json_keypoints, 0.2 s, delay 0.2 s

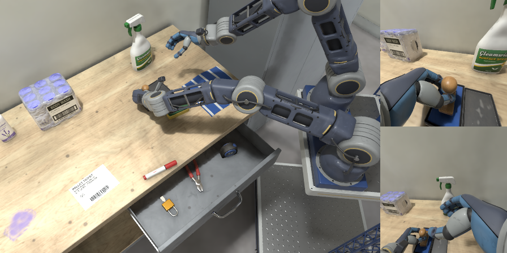R 815 -212 400, 66 47 -59, 56 -83 -3, 46, tips 12 10 104, 17 68 105, 4 68 105, -10 69 102. L 930 -157 202, -8 -70 -71, -100 5 6, 9, tips 13 -24 105, 21 -45 106, 6 -48 105, -8 -36 47. Camera 693 669 1240, 3 -55 -84, -100 -9 2
{"right": {"points": [736.0, -268.4, 471.0, 796.6, -184.8, 401.5, 833.3, -239.2, 399.2], "thumb": [12.2, 9.9, 104.5], "index": [17.5, 68.0, 105.2], "middle": [3.7, 68.2, 105.1], "ring": [-10.4, 68.6, 102.1]}, "left": {"points": [939.1, -72.3, 286.8, 915.4, -156.0, 202.9, 944.5, -157.4, 201.1], "thumb": [12.9, -24.4, 104.8], "index": [20.6, -44.8, 105.6], "middle": [5.7, -47.5, 105.0], "ring": [-8.4, -36.1, 46.8]}}

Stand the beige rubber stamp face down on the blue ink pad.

{"right": {"points": [735.9, -268.3, 471.2, 796.4, -184.7, 401.7, 833.3, -239.1, 399.4], "index": [17.4, 68.0, 105.1], "middle": [3.7, 68.1, 105.0], "ring": [-10.4, 68.8, 102.2]}, "left": {"points": [939.7, -72.0, 282.6, 920.6, -156.1, 198.5, 940.6, -157.0, 197.3], "thumb": [16.1, -43.4, 98.3], "index": [17.9, -36.6, 102.2], "middle": [5.1, -40.4, 101.5], "ring": [-8.4, -35.4, 46.8]}}
